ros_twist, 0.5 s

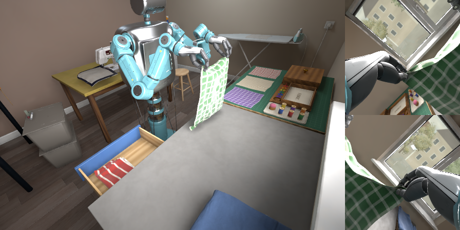R 540 -141 1174, 52 0 -86, 85 14 51, 0, tips 18 44 122, 24 59 124, 4 58 125. L 539 115 1167, 52 0 -86, -85 14 -51, 0, tips 17 -47 123, 22 -60 126, 5 -56 123. Base. Camera 918 -820 1461, -54 61 -58, 78 62 -7

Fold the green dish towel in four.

right_twist: {linear: {x: 0.082, y: -0.001, z: -0.060}, angular: {x: 0.00, y: -0.02, z: 0.00}}
right_gripper: {position: 0.000}
right_thumb: {thumb_x: 0.000, thumb_y: 0.000, thumb_z: 0.000}
right_index: {index_x: 0.000, index_y: 0.000, index_z: 0.000}
right_middle: {middle_x: 0.000, middle_y: 0.000, middle_z: 0.000}
left_twist: {linear: {x: 0.082, y: 0.001, z: -0.060}, angular: {x: 0.00, y: -0.03, z: 0.00}}
left_gripper: {position: 0.000}
left_thumb: {thumb_x: 0.000, thumb_y: 0.000, thumb_z: 0.000}
left_index: {index_x: 0.000, index_y: 0.000, index_z: 0.000}
left_middle: {middle_x: 0.000, middle_y: 0.000, middle_z: 0.000}
cmd_vel: {linear: {x: 0.000, y: 0.000}, angular: {z: 0.000}}
